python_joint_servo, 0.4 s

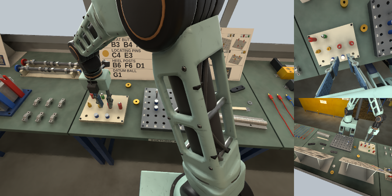R joints -39 27 9 101 -6 53 51, 373 354 110, 1 0 -100, -1 -100 0, 32. Torso joints 294. Base. Camera -4 140 625, 63 4 -77, 6 -100 0
arm.servo_j([-0.677, 0.471, 0.165, 1.757, -0.102, 0.917, 0.894])
arm.gripper.move(0.032)
torso.move(0.294)
base.move(0.000, 0.000, 0.000)

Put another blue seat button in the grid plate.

arm.servo_j([-0.782, 0.580, 0.170, 1.661, -0.123, 0.901, 1.007])
